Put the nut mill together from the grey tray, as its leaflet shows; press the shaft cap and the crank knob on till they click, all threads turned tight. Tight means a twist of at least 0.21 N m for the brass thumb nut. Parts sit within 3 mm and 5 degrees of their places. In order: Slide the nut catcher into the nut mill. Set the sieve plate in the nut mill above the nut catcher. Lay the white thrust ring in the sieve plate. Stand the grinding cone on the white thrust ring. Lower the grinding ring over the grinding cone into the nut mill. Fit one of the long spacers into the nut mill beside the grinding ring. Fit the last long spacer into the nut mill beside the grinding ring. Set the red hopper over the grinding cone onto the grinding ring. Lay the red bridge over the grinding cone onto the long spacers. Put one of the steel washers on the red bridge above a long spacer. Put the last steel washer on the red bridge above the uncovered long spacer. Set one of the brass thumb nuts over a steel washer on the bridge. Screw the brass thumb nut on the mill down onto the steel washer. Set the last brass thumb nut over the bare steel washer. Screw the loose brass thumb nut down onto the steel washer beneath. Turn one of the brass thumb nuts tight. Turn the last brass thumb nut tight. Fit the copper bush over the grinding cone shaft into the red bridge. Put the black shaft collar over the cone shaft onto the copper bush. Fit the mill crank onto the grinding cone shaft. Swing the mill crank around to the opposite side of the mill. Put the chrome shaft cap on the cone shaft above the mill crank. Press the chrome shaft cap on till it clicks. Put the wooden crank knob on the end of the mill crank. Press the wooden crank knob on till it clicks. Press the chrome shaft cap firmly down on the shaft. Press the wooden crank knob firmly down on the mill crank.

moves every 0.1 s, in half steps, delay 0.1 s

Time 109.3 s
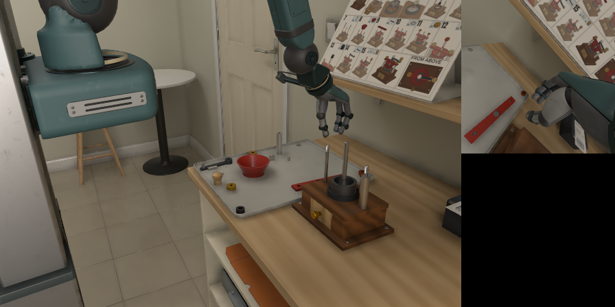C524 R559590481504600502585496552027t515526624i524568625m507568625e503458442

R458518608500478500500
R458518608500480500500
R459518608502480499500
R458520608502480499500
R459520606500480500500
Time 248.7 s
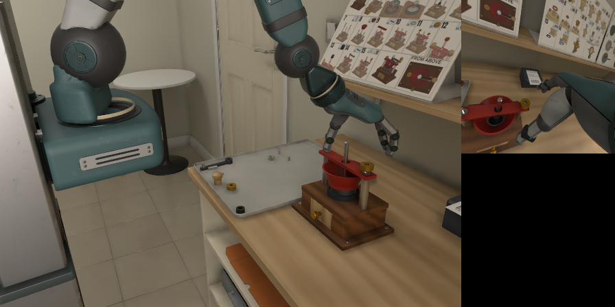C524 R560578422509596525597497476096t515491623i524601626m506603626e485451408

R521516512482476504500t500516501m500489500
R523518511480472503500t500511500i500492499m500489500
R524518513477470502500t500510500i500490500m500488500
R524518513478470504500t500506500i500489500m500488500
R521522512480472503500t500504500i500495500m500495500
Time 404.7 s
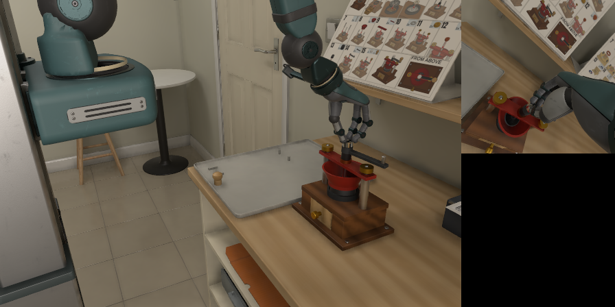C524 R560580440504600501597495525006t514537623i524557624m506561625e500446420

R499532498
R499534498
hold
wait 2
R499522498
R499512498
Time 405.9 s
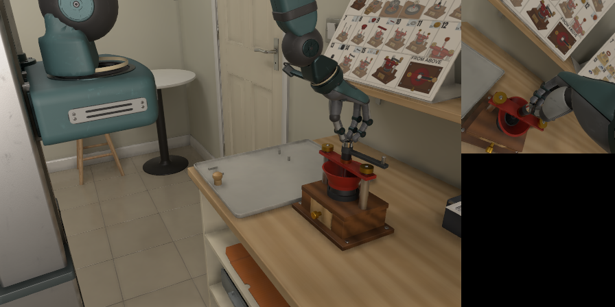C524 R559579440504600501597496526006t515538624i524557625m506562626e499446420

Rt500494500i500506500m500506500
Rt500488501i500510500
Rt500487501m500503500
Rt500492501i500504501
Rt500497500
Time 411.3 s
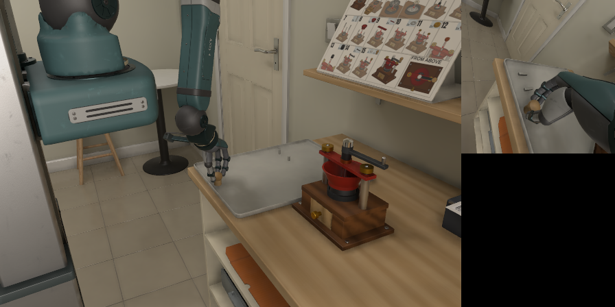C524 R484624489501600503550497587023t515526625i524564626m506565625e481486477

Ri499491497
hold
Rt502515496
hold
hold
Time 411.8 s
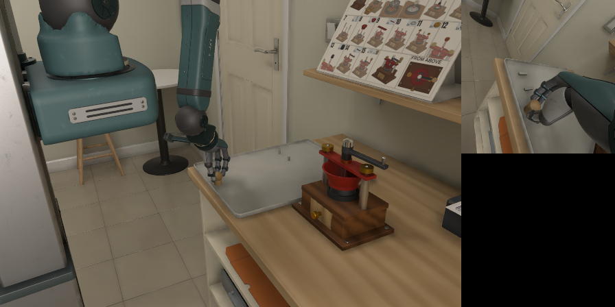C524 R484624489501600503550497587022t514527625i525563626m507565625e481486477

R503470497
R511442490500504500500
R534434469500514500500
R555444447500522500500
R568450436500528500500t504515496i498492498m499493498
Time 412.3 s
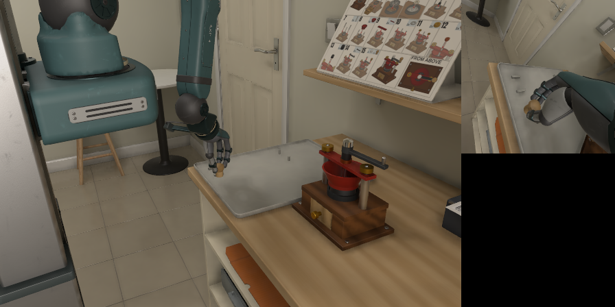C524 R489614485502600503555497583022t514527625i525563626m507565625e486474470

R573454432500530500500
R575456429500532500500
R574456427500532500500
R574456427498530501500
R575456429498530501500
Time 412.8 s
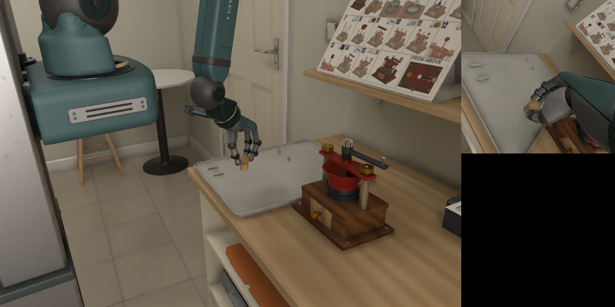C524 R507602468502600503576497565022t516527625i524564626m506564625e497461451

R576456427499530498500
R576458427499530498500
R576458427500528500500t501515496i498491497m500495498
R575456429498528501500
R574456427500526500500
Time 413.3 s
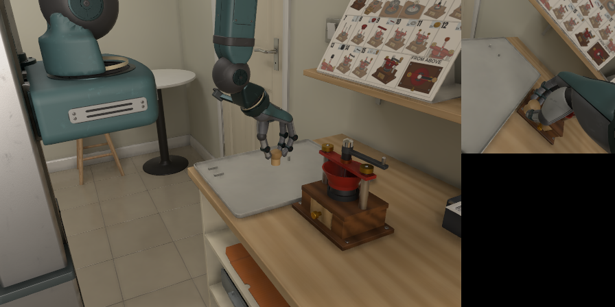C524 R526590450502600502590497543022t516527625i524564626m506564625e499449431

R574456427499526498500
R574456427499524498500
R574456427498524501500
R573456425498522501500
R575458429499520498500
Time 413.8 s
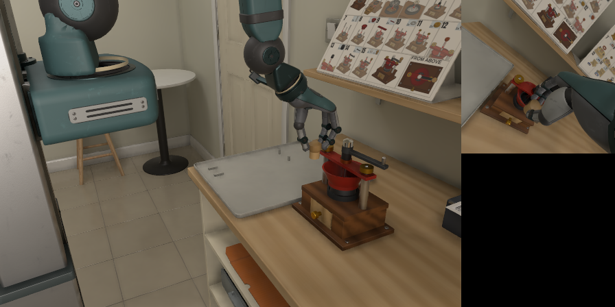C524 R545579432502600501598497522022t516527625i524564626m506565625e495441416

R581464435499518498500
R587472446500516500500t500514496
R586488468
R576502488
R558510501
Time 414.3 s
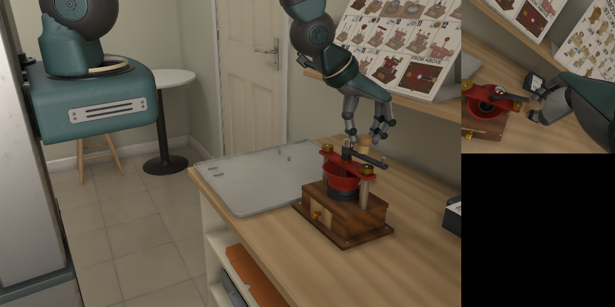C524 R566572420503600501600497509022t515527624i524563626m506565625e498442410

R538510506
R517506505
hold
hold
hold
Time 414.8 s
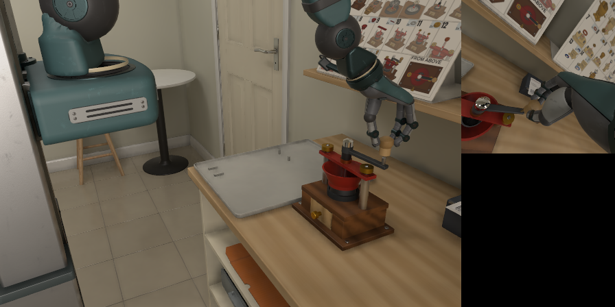C524 R573574421503600500600497509022t515527624i524563626m506565625e501445410

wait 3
R504502501503506503500
R508506504509510507500
R507508502506510506500
R503510501
R500510500
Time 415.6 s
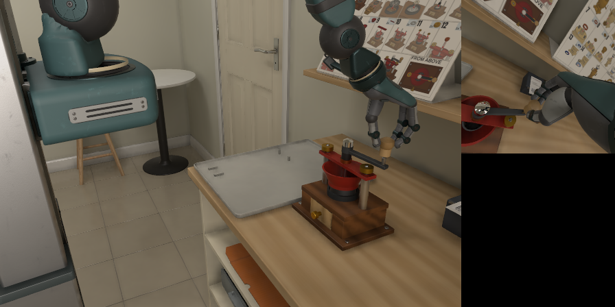C524 R574575421499600504600500504022t515527624i524563626m506565625e502446410

R498510501
R500510500
R500510500
R500506500
hold
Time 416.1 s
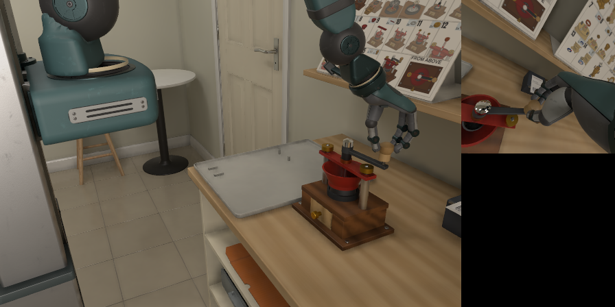C524 R574578421500600504600500504022t515527624i524563626m506565625e503448410

hold
R490502495
R482502491
R480502490500502500500
R480504490t502515496m501494497
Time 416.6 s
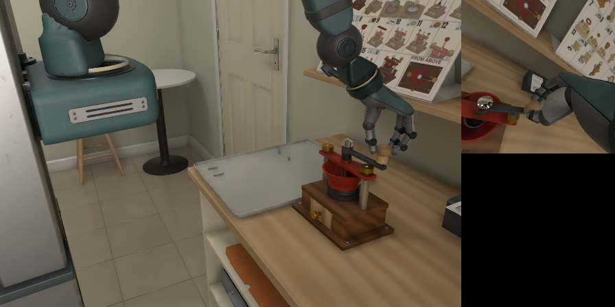C524 R571578420500600504600500503022t515527624i524563626m506565625e503447410

R487510494
R495514498t502511497i499494498m500495498
R500510500t501504500i500498500m499498500
Rt500499500i500501500m499501500
Rt500497500i500503500m500503500
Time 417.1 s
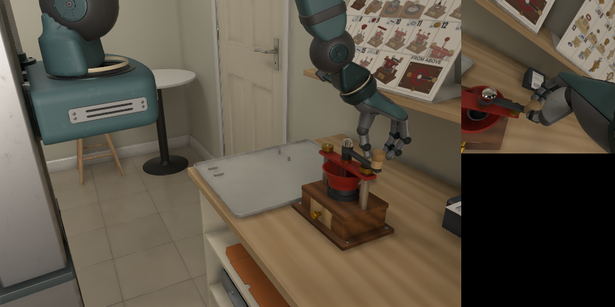C524 R569580419500600504600500503024t515526625i524564626m506566625e503448410

Rt500495500i500505500m500505500
Rt500492499i500510499m500509500
Rt500496500i500507500m500506500
R500500500
hold
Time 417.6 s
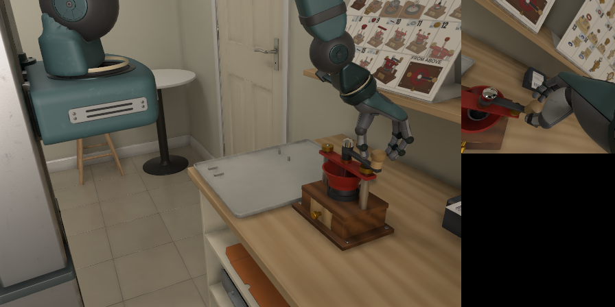C524 R569580419500600504600500503039t514520624i524574626m506574625e504448410

Rm501499500
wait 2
R499492498497496497500
R499484498494492496500
R499484498494492496500
R499488498496494495500
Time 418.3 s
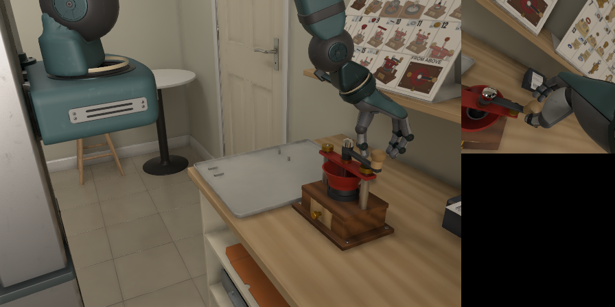C524 R569578419502600501600498507038t514520625i524574626m507573625e502446410

R499494498
hold
hold
Rt501506500i500493500m500495500
hold
Rt500506500i500493500m500495500
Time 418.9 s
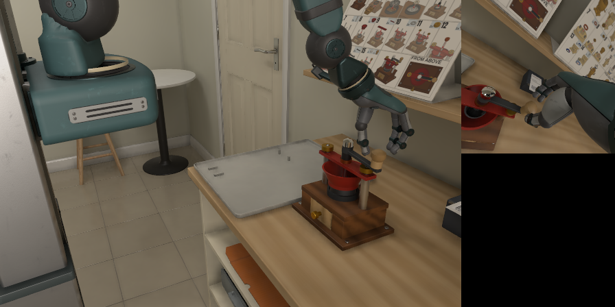C524 R569577419503600500600497508030t515524625i524569626m507569625e502446409

Rt500505500i499493500m500495500
Rt500505500i500493500m500495500
Rt500505500i500493500m500495500
Rt500505500i500493500m500495500
Rt500501500i500498499m500495500
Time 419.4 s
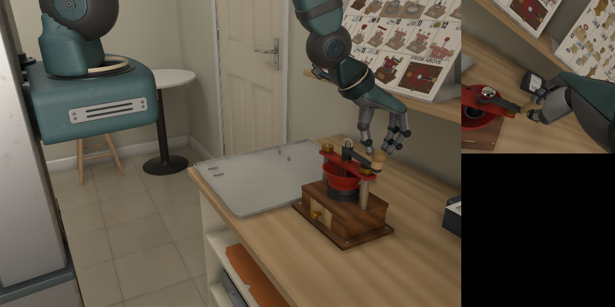C524 R569577419503600500600497508016t515530625i524560626m507563626e502446409

Rt500502500i499497499m500499500
R498500501t501508497i499495498m499497498
R498504501
R500508500i499495499m500496498
R500512500t500505499
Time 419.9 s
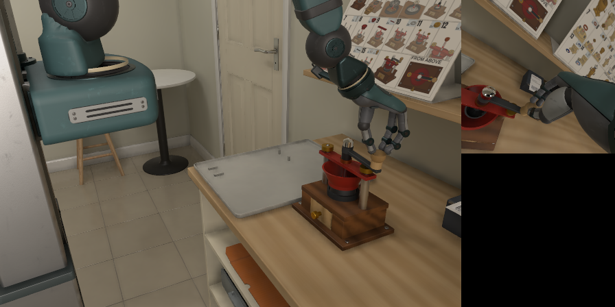C524 R569577419504600500600496508010t515534623i524557625m506561625e502446410

R500516500
R498520501
R498524501
R498526501
R496530501
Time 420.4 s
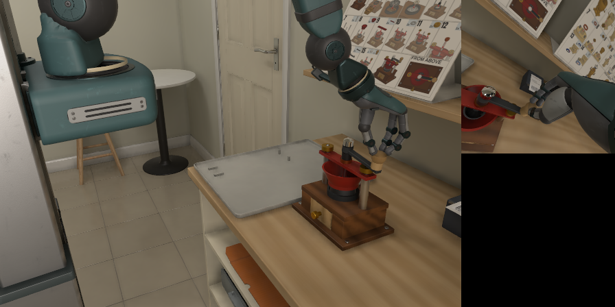C524 R569578419504600501600496508010t515534624i524557626m507561624e503447410

R496532501
hold
hold
hold
R495520504
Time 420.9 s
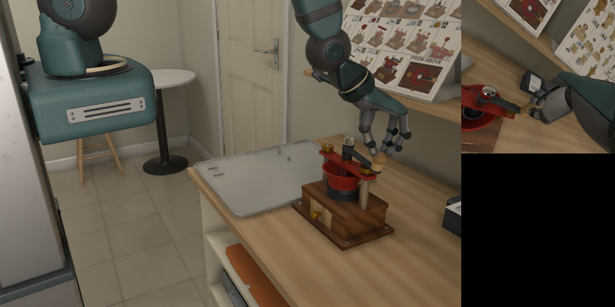C524 R570578418505600501600495508010t514534623i524557626m507562624e503447409

R495510504
R495502504
R495496504
Rt502501500i500500499m499500500
Rt501493501i500509500m500506501
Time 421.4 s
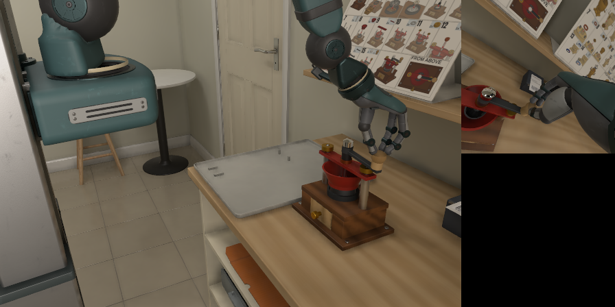C524 R569577419503600500600497508008t514535623i524556625m507560624e502446410

Rt501488501i501510500m500511501
Rt500487501i500513501m500510501
Rt500492500i500509500m500506500
Rt500497500m500502500
hold
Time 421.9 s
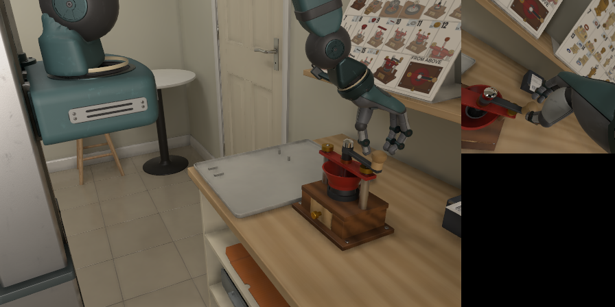C524 R569578419503600500600497508034t515522624i524571626m506572625e502446410

hold
hold
R489486523500494500500
R477474550500488500500
R465476576500482500500
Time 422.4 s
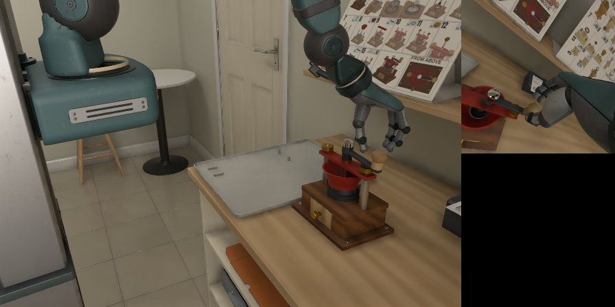C524 R567575424503600501599497512034t515522624i524572625m506572625e499444412

R460490591500478500500
R468514579500482500500
R478534557500486500500
R487540530
R494534513
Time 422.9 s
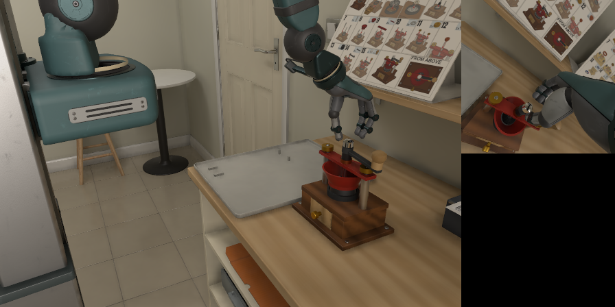C524 R560580440503600501597497526034t515522624i524572625m506572625e499445420

R499520503
hold
hold
Rt500506500i500495500m500495500
hold
Rt500506500i500495500m500495500
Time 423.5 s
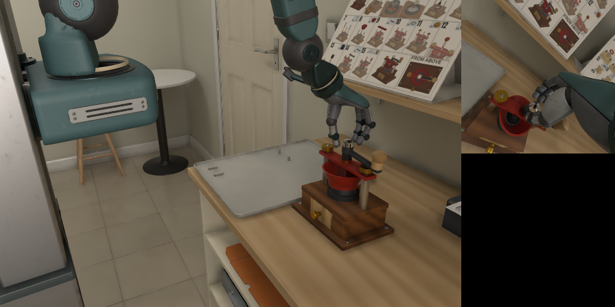C524 R560581440503600501597497526029t515525625i524569625m506569625e501447421

Rt500505500i500495500m500495500
Rt500505500i500495500m500495500
Rt500504500i500495500m500495500
Rt500500499i500494500m500499500
Ri500494500
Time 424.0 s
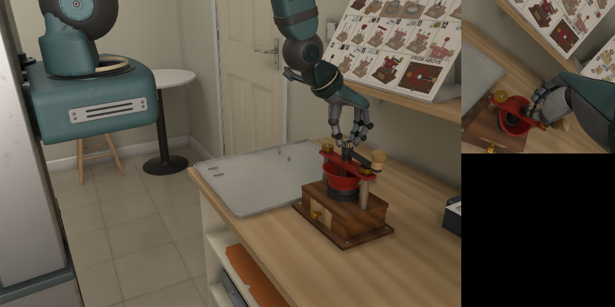C524 R560581440503600501597496526017t515531625i524562626m506563626e501447421

Ri500494500
Rt500505499i499498499m500496499
Rt501514497i499496498m500493497
hold
Rt501514496i499495498m499493497
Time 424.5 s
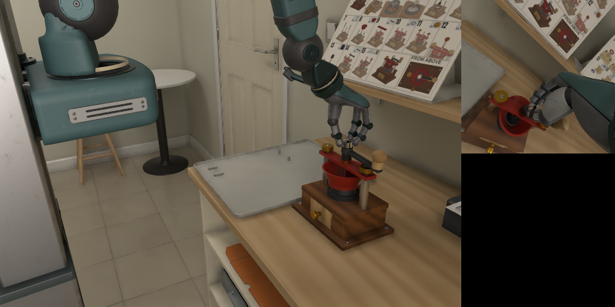C524 R560581440503600501597497526014t515532624i524558625m507562625e501447421

Rt501514496i499494498m499492497
hold
R500500500t501515496
Rt501515495i498493497
Rm500491496
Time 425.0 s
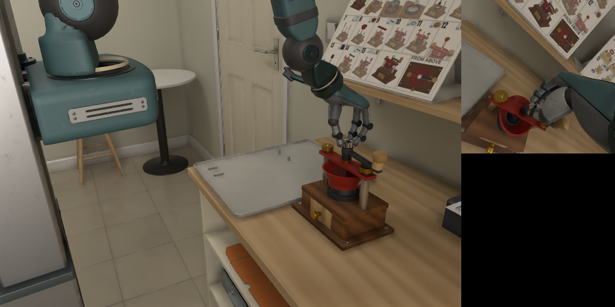C524 R560581440503600501597497526013t515532624i524558625m506563625e501447421

Rt501515495
R500500500t501516495
hold
R500498500t501517494
R499494503m499490496
R498488505i499492497
Rt501518494
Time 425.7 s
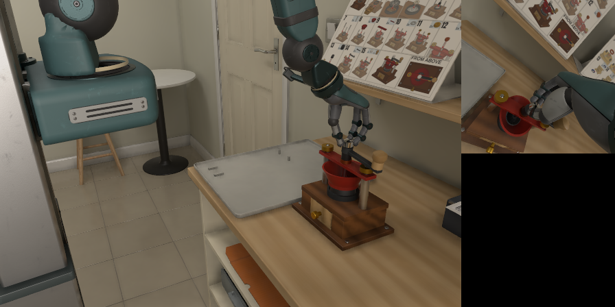C524 R559581440503600501597497526012t515533624i524558625m506562625e500447421

R499494503500500500500t501518493i498492497m500489495
hold
Rt501518494i498493498
hold
hold
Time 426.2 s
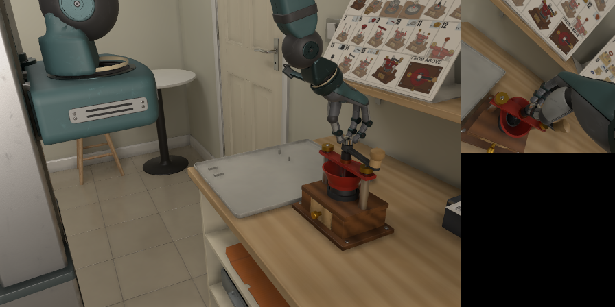C524 R559580441503600501597497526012t515533624i524557625m506563625e500446421

hold
R500504500
R500510500t501514495i499495498m500491496
Rt500505499i500498500m500497499
Rt500499500i500501500m500501500
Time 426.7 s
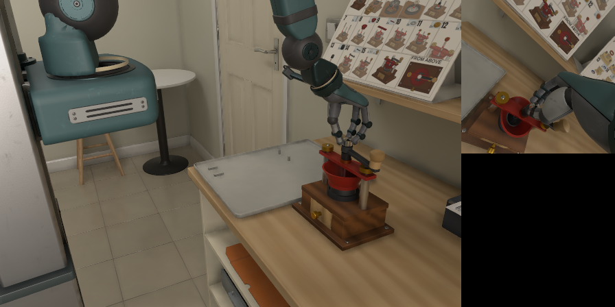C524 R559582441503600501597497526012t515533624i524557625m506563625e501447421

Rt500497500i500503500m500503500
Rt500495500i500505500m500505500
Rt500492500i501512500m500507499
Rt500495500i500510500m500504499
Rm500501500
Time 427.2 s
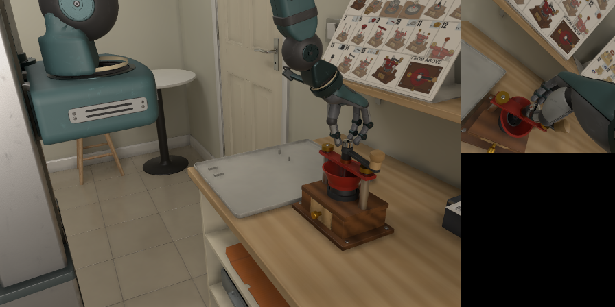C524 R559581441503600501596497526029t515525624i524567625m506570625e501447421

hold
hold
R507480483500504500500t500489500i500511500m500511500
R516464462500508500500
R528468435500516500500
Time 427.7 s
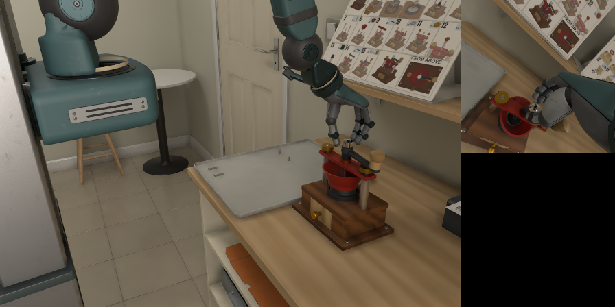C524 R560579439503600501597496524040t515520624i524575625m506575626e499445419

R536486415500520500500i500503500
R538502415498520501500
R534512429498516501500
R520522455500510500500
R509524478
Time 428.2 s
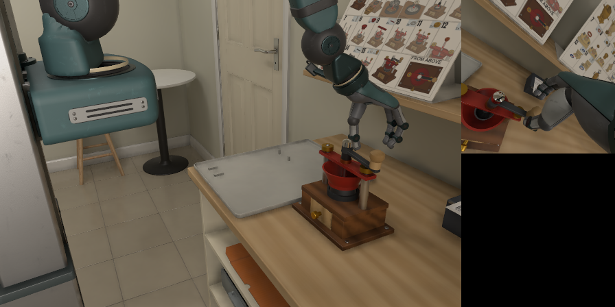C524 R569578421503600501600497509051t515514624i524580625m506580625e502447410

R501518491
R501506496500500500500
R499500498
Rt500506500i500495500m500495500
hold
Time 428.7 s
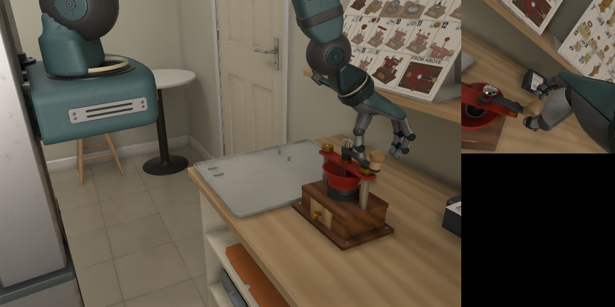C524 R569580419503600500600497508051t515514624i524580625m506580625e504448410

Ri500495500m500495500
Rt500504500i500495500m500495500
Rt500503500i500496500m500495500
Rt500503500i500496500m500495500
Rt500503500i500496500m500495500
